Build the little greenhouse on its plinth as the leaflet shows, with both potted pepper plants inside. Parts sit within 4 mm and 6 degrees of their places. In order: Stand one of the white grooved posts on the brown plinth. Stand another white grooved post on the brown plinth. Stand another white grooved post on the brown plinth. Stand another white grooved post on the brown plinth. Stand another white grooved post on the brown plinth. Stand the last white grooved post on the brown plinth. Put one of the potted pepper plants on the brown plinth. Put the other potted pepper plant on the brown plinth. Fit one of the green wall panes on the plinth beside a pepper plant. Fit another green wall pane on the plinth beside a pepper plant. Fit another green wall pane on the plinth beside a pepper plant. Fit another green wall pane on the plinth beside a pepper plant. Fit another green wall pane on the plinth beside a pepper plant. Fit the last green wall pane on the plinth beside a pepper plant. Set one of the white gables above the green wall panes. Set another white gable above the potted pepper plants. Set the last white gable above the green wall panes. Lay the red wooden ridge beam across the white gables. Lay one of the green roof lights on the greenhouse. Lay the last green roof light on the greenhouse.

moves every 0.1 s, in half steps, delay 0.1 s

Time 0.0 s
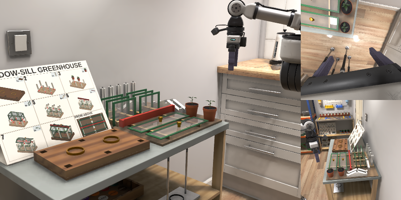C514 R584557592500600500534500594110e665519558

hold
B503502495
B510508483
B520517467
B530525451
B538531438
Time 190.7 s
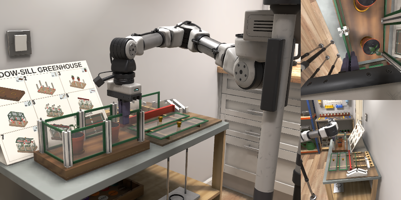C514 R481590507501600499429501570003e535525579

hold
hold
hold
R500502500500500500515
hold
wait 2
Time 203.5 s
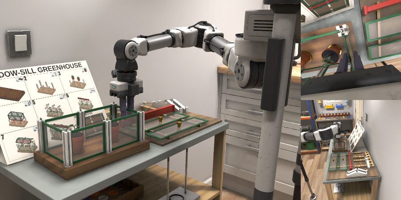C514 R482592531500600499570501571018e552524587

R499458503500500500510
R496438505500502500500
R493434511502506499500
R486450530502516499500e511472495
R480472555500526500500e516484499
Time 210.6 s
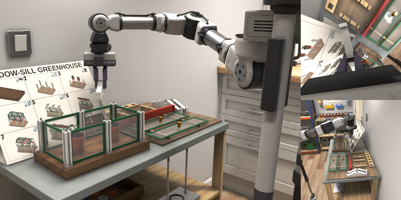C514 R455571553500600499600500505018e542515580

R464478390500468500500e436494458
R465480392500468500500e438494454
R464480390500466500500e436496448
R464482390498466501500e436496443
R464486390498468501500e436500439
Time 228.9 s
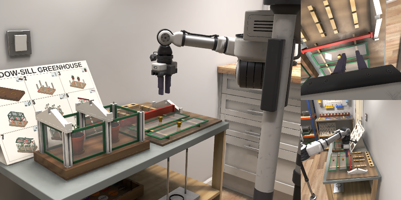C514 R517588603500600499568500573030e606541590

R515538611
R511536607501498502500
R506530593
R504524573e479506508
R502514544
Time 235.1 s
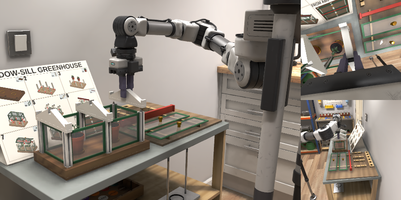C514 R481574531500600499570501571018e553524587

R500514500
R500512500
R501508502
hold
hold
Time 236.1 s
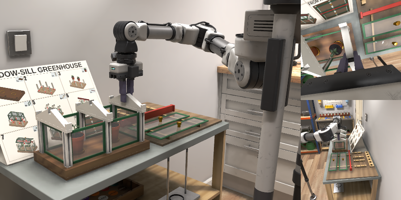C514 R481577532500600498570501571030e553525587

hold
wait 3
R500482500
R500460500
R500432500
R500418500e503458489
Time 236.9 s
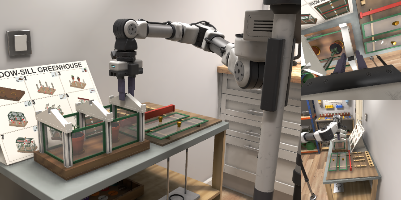C514 R481572532501600498570501571030e553523587

R504430510500492500500
R508456521500484500500
R512488535500472500500
R514508545502466499500
R516522551502460499500e536520515
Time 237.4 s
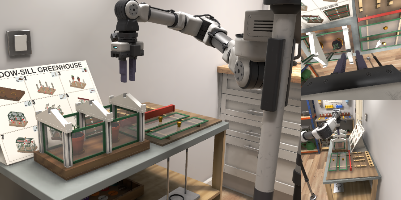C514 R483561537500600498560501580030e557521587

R517528553502460499500e545502512
R518532555500458500500e545508512
R517534553500458500500e542522514
R517538553500458500500
R517538553500458500500
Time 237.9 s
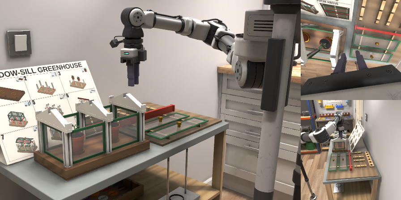C514 R487568550501600499528501596030e567526591

R518538555500460500500
R517540553500460500500
R517542553503458501500
R517542553503458501500e536528505
R517540553500458500500
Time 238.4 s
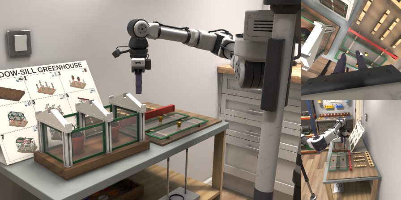C514 R491577562501600499496501600030e574534593

R517540553500460500500
R517542553500458500500
R517542553501458502500
R518542555500458500500
R518540555500460500500e531522500
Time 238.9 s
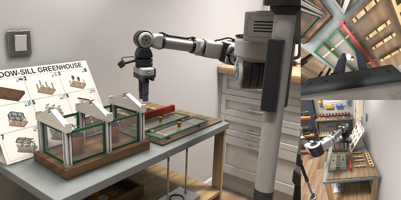C514 R496588576500600499457500590030e584544594

R517542553502460499500e528516499
R516540551503460501500
R515534543500464500500
R511524536500472500500
R507516522500484500500
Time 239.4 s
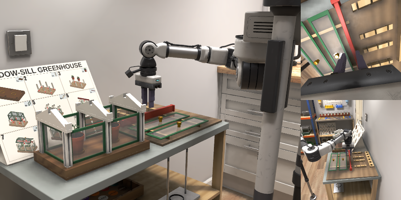C514 R500598589500600500430500572030e590548593

R504508510
hold
R500500500
hold
hold
R500500500500498500500
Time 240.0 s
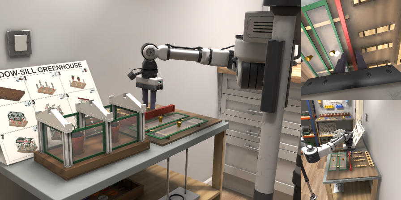C514 R500599591500600500427500568030e590549593

hold
hold
R498512501
R498526501501500502500
R498534501
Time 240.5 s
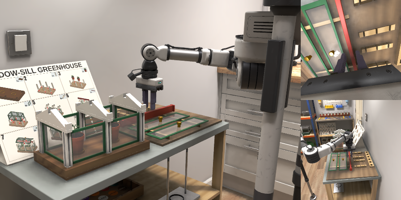C514 R500601591500600500426500568030e590549593

R500532500
R500522500
hold
R500502500
R500500500500500500470
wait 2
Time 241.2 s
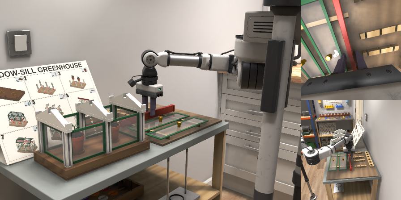C514 R500606591499600500426499568030e591553593

hold
hold
hold
hold
hold
R500484500e503486501
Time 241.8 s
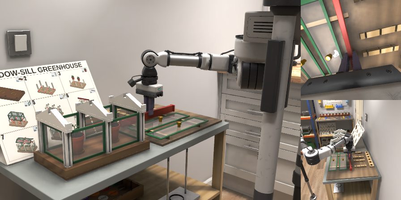C514 R500606591499600500426499568011e591553593

R500466500e498476501
R495450496e497470502
R485444491e483470503
R466432479501500502500e463466505
R444424467502500503500
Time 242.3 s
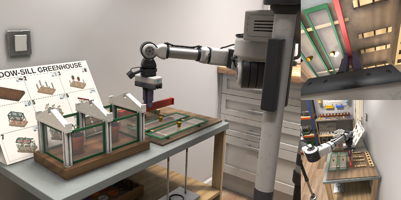C514 R498596590499600500426499568011e589548593

R430426452505500504500
R423438445505500504500e421462498
R420446437506502506500e418458493
R421452431504502507500e417464488
R426456424504500507500e417468484
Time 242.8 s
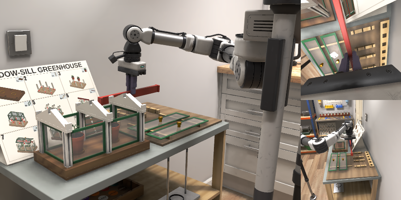C514 R480580577495600504427494568011e572538593

R430460419504500507500e419470480
R435462411506500506500e419468476
R440464408506502506500e418472471
R448466403504502507500e423470468
R456468400504502507500
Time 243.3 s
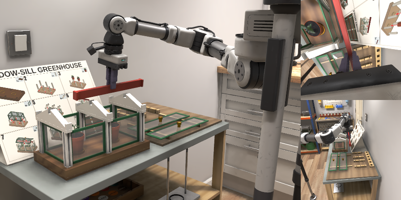C514 R463570553491599509428487569011e548529586

R466468396504500507500
R473470394505500504500
R481472391505500504500e440468457
R486474388504502507500e442464454
R495478390504502507500
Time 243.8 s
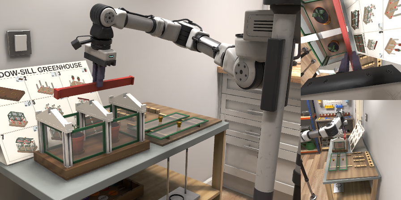C514 R456562526486598514430480568011e532521576

R501486396503500505500
R503500415502500503500
R504510436502500503500
R504512465
R502508485
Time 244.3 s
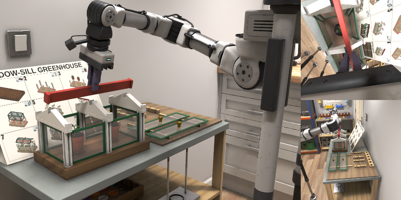C514 R457562508483597516431476568011e523519568

R501504497
hold
hold
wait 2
R500510500
R501518497e499500498
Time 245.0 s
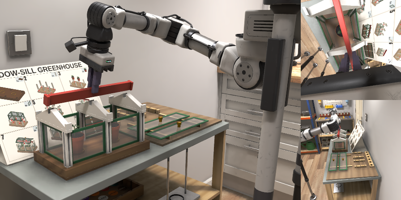C514 R457563507483597516431476568011e522519568

R502518496
R502510496
R503506498499500498500
R502504499498500497500
R500504500491500489500
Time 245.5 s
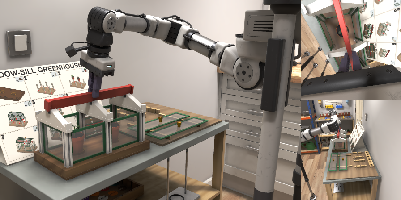C514 R457566506484597516431477568011e522520568

R498506501482500483500
R498510504476500477500
R496512505479500478500
R498512504486500485500
R498510501
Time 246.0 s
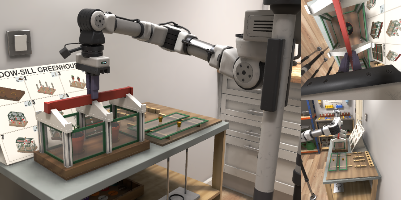C514 R457568507499600501429499570011e520526569

R500508500
hold
hold
hold
R500504500500500500515
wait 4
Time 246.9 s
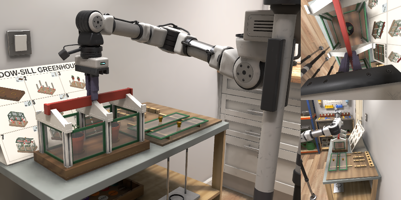C514 R457569507500600500429500570011e520528569

hold
hold
hold
R500480500
R500462504500500500508e502478496
R503452519500508500500e514470503
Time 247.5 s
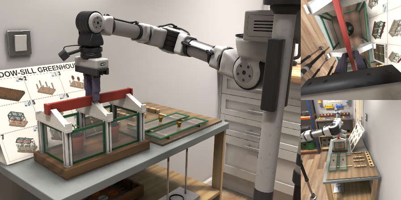C514 R457569507500600500429500570026e520527569

R506458539501516502500
R510476565502526503500
R513496584502534503500
R517512595502540503500e559504545
R519522597503540505500e564504545
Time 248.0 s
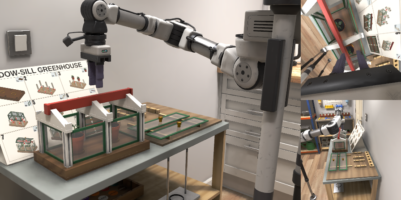C514 R458561518498600501441498581034e527523574

R520528596503540505500e564508542
R522532595503540505500e565514539
R525534596503540505500e568516537
R527536596502540506500e569518535
R531538594502540506500
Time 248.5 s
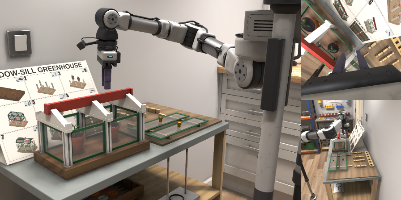C514 R464569545494600505476494597034e547526586

R534540592502540506500
R538540590503540508500
R544540588501540509500e578522522
R552540583500540507500e583520519
R559542579500540507500e585522515
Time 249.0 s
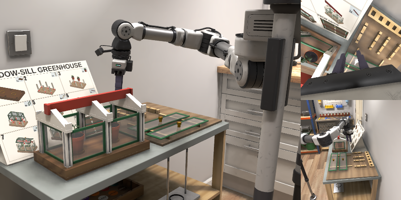C514 R472578565491599508507493599034e562532591

R567542569500538507500e590528512
R577544558501538509500e599526506
R585544541501540509500
R590544523498540508500
R592546504498540508500
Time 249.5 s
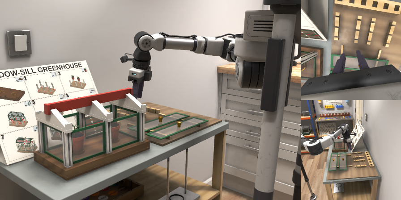C514 R490588581487598512541495591034e585538593

R589548491498538508500
R574544482498532508500e581526482
R555538479499524506500
R533526484499514503500
R515514493
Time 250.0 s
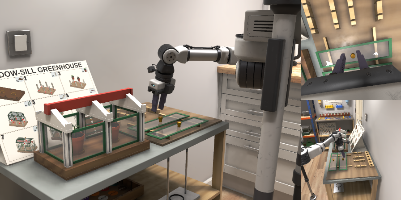C514 R510599579484598515566500575034e607546589

R504506500
hold
hold
hold
hold
R500512500
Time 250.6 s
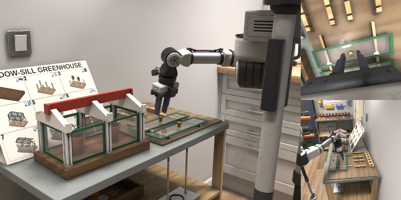C514 R511601578484598515568500573034e609547589

R500526500498500501500
R500536500
R500534500
R500524500
R500512500
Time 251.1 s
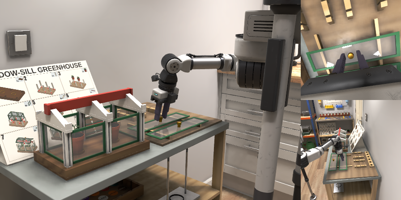C514 R511608578483598514568501573034e609551589

hold
hold
R500500500500500500466
hold
hold
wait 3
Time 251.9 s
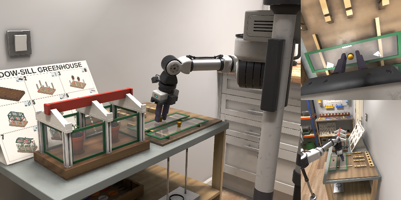C514 R511609578483598514568501573018e610552588

hold
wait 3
R500482500
R500460500
R497432499e495460503
R493410500499500498500
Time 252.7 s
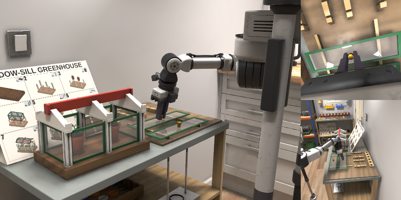C514 R511605578483598514568501573017e610550589

R486394504498500497500
R476390503496500498500e462440507
R462394500495500496500e447438510
R449398494494500494500e428438510
R436410481492500491500e407442509
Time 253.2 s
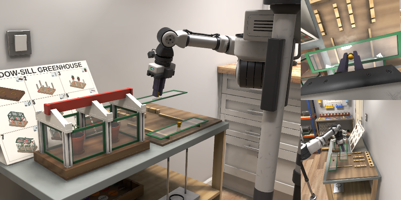C514 R506578578486598511568501573017e599533591

R425424467489500490500e394446505
R419442450487502487500e384452500
R417456436487502487500e380462493
R419470424487500487500e380472486
R420482418487500487500e383478479
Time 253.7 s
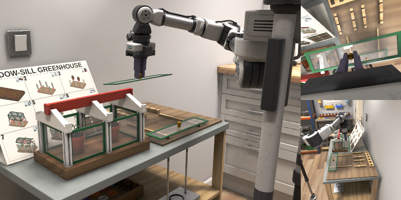C514 R489563569496600502569501573017e576524591

R422494414486502485500
R425500410486502485500
R427506407486500485500
R431508406486500485500e395504457
R433508405486502485500e401504451
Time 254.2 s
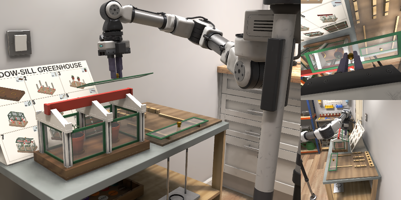C514 R470561548509599491569501572017e547521584

R435508404487502487500e405508446
R435512404485500488500e406516441
R440514408487500487500e414518438
R451516422488502489500e431520447
R463518441492502491500e450520458
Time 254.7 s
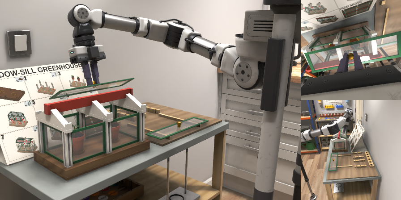C514 R453563524521595479570500572017e523524570

R479514466e473514477
R489508483497500499500e485506488
hold
hold
hold
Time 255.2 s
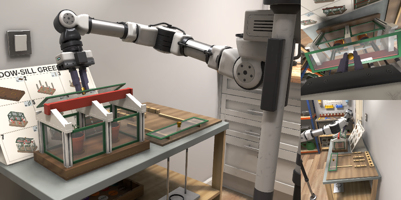C514 R448566515525593475570501571017e515527564

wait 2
R500510500
R500522500
R500526500504500502500
R502522499506500506500
R502514499509500511500
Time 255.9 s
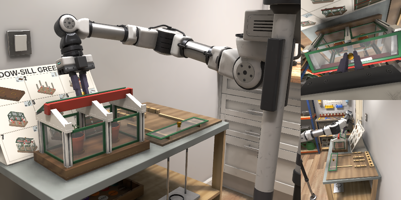C514 R448571515523594477570500571017e516529565

R502512499510500512500
R502508499512500511500
R502506499510500508500
hold
hold
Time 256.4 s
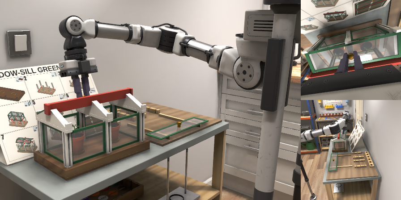C514 R448573515515598484570501571017e518527567

hold
R500502500500500500515
hold
hold
hold
hold
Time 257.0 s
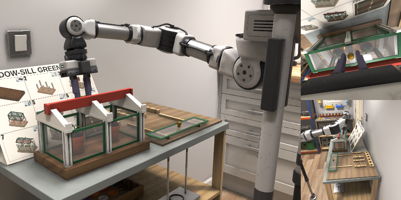C514 R448573515515597484570501571032e518527567

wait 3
R500480500e503484498
R502460503500500500503e504472495
R510442512
R523444528
R545460552
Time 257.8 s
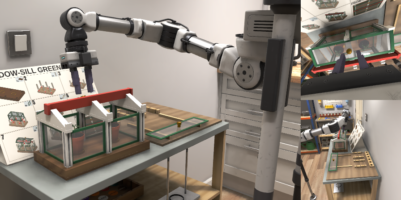C514 R450563518515598484570501571035e520522568

R566484574
R579506585e585504564
R586520583500498500500e594508563
R590528578e598514559
R594532573e600512550
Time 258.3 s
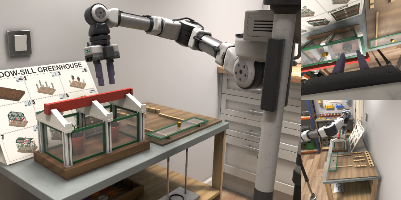C514 R469564537515598484570501572035e542523582

R595534568e611496541
R598536561501498497500e613492533
R601538555e610506528
R602540549e612520524
R604544545e615524517
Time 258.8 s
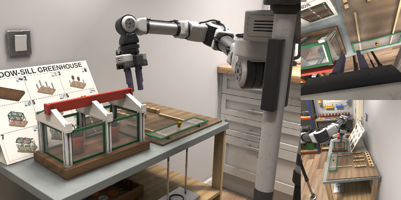C514 R494574552515598485569501572035e570525591

R605546540500498500500
R604552534
R602558528
R599566523
R589570517e594536484
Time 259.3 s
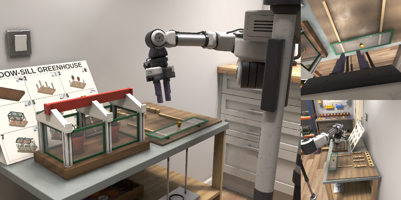C514 R520587560515598485568501573035e598534591

R566570511e569534485
R542564507e540528489
R518544503
R508522502
R500506500500498500500
